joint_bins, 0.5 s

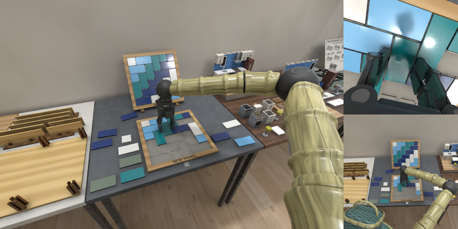R joints 101 38 71 102 -84 -76 56, 750 -118 39, 0 0 -100, 11 -99 0, 56. Torso joints 624. Base. Camera 134 -19 624, 76 -16 -63, -21 -98 0

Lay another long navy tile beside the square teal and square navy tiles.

130 126 132 127 131 123 97 127 127 128 128 128
